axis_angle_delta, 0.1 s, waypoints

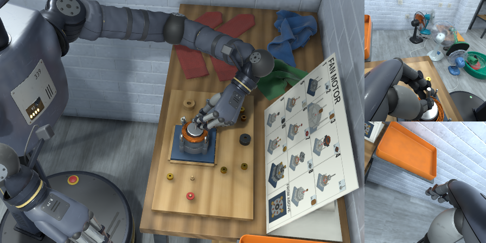R 405 -271 277, 0 0 -100, 100 0 0, 96, tips 15 -12 123, 21 106 124, 4 106 125, -13 107 122, -28 104 102. L 477 182 143, -68 -19 -71, -26 97 -1, 0, tips 14 -38 124, 23 -54 125, 5 -53 125, -10 -43 56, -22 -41 51. Camera 721 -523 1049, -24 58 -78, 92 38 0

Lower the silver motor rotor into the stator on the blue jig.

right position: 0.0 0.0 0.0
left position: -0.2 0.2 -0.5; rotation: 0.87 -0.50 0.01 0.3; thumb: 0.2 -1.4 -0.6; index: -0.1 0.7 -0.3; middle: 0.0 0.8 -0.4; ring: 0.0 0.0 0.0; little: 0.0 0.0 0.0
